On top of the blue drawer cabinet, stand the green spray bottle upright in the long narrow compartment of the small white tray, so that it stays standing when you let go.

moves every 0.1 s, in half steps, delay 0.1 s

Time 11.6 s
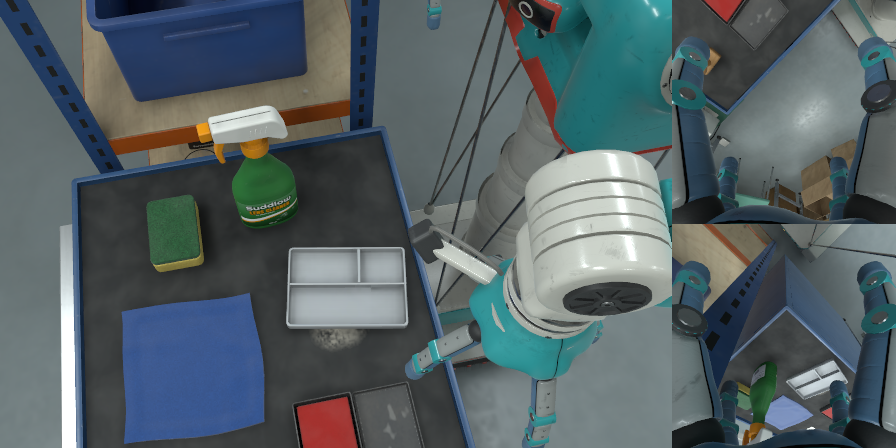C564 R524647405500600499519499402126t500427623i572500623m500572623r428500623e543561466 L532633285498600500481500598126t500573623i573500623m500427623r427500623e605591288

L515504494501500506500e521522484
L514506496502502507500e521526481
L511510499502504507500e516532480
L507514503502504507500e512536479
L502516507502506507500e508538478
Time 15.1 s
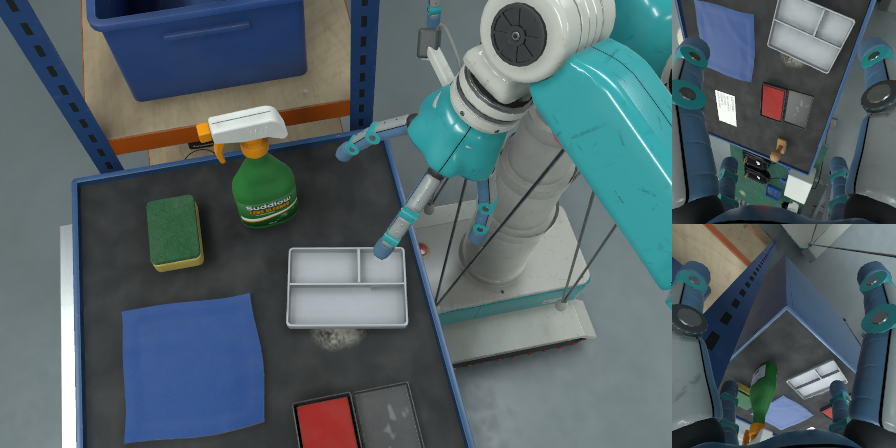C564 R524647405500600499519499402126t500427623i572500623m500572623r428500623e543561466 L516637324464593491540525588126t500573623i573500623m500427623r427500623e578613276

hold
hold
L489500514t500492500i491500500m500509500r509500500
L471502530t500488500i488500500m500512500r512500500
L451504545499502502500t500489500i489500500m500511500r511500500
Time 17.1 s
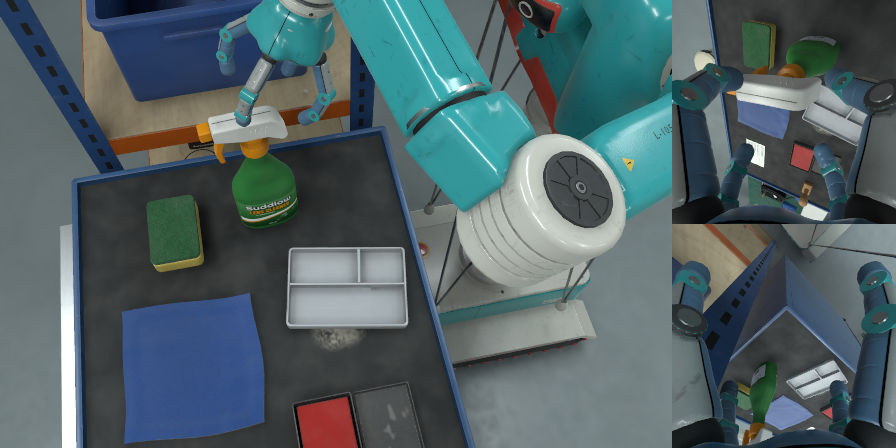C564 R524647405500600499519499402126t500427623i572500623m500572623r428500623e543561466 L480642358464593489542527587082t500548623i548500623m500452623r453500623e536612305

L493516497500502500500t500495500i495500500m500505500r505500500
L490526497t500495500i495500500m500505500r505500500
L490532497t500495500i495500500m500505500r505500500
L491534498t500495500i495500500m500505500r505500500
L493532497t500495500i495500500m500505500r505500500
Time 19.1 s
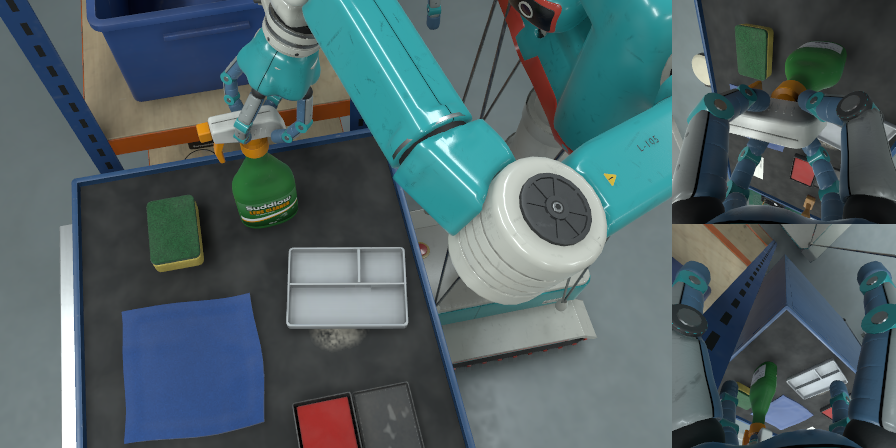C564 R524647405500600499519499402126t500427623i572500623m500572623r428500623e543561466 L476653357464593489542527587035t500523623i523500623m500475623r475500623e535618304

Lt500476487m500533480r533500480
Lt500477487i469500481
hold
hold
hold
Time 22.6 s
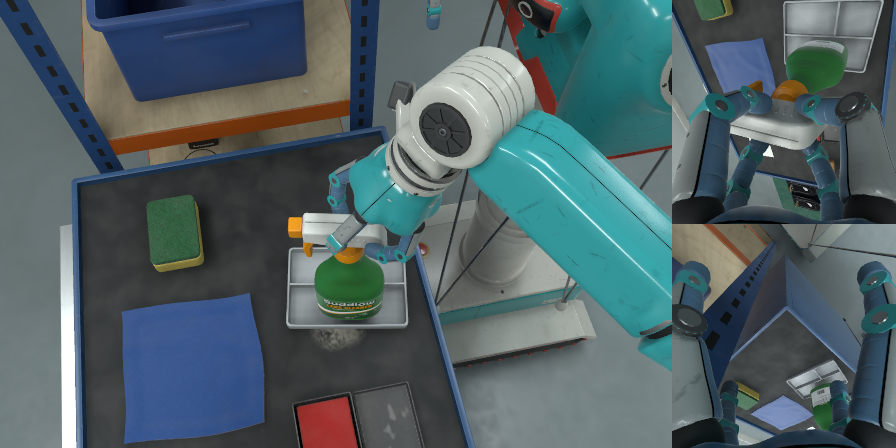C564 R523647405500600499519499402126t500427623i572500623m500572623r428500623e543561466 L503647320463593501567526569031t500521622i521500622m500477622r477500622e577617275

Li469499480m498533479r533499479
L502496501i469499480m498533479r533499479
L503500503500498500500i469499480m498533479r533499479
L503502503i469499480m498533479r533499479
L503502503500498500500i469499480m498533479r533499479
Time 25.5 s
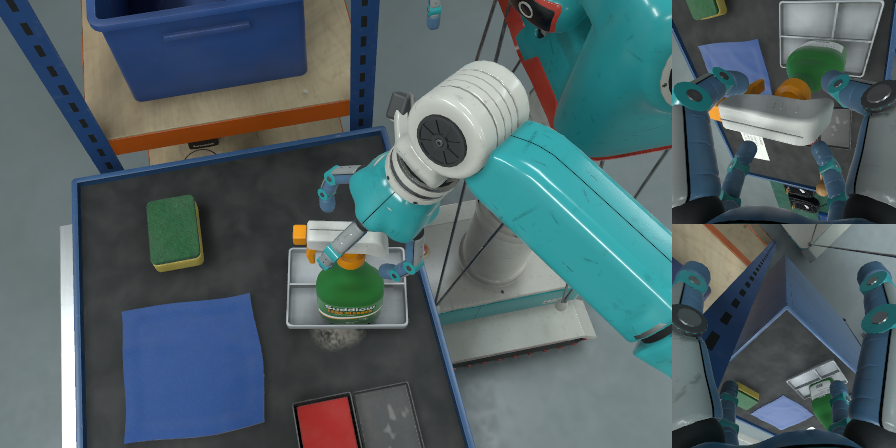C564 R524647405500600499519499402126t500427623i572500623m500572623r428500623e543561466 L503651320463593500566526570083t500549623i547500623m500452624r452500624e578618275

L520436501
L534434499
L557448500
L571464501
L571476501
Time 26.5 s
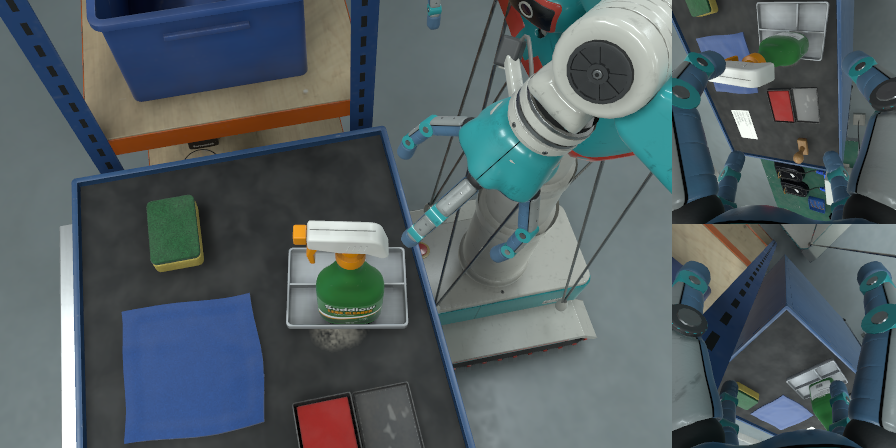C564 R524647405500600499519499402126t500427623i572500623m500572623r428500623e543561466 L526634320462593500566527570110t500562623i562500623m500439623r438500623e596610275

hold
L502498501500500500500
hold
hold
hold
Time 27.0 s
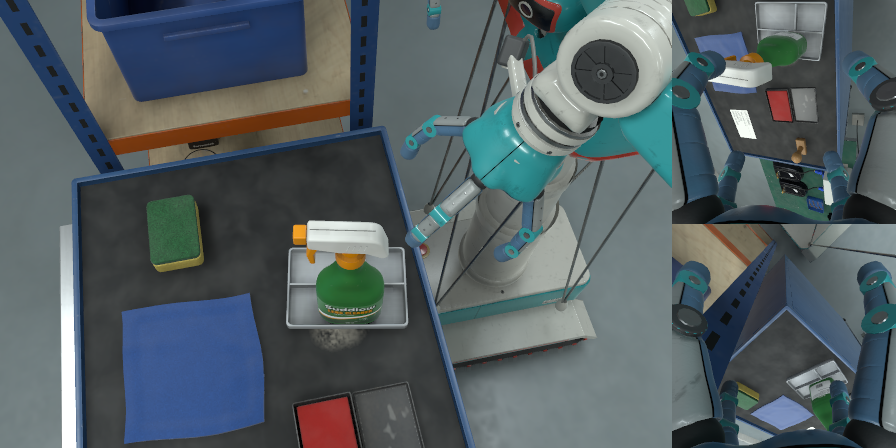C564 R524647405500600499519499402126t500427623i572500623m500572623r428500623e543561466 L526634320462593500566527571110t500562623i562500623m500439623r438500623e596610275

hold
hold
hold
hold
hold
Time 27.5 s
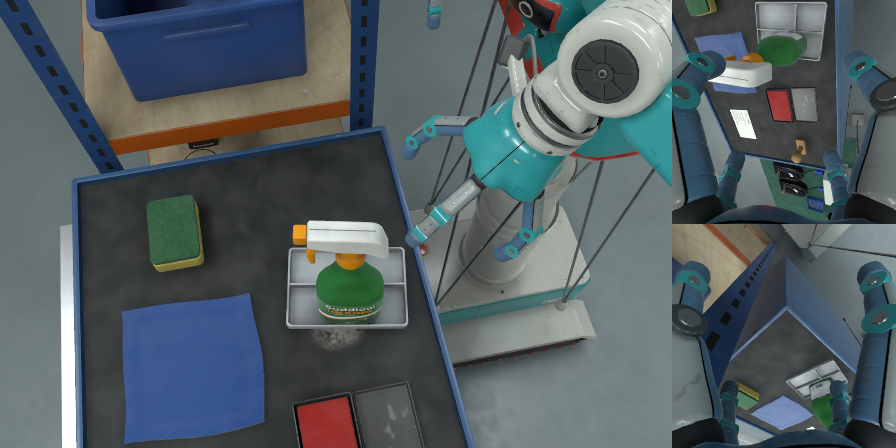C564 R524647405500600499519499402126t500427623i572500623m500572623r428500623e543561466 L526634320462593500566527571110t500562623i562500623m500439623r438500623e596610275

hold
hold
hold
hold
hold
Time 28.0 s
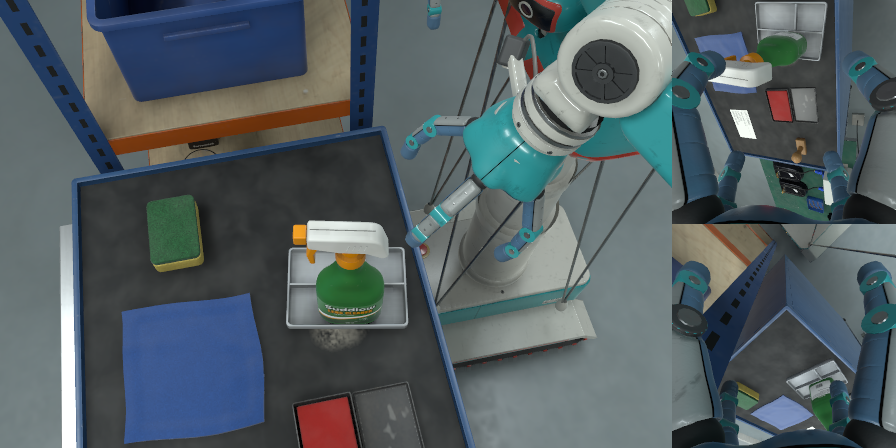C564 R524647405500600499519499402126t500427623i572500623m500572623r428500623e543561466 L526634320462593500566527571110t500562623i562500623m500439623r438500623e596610275

done
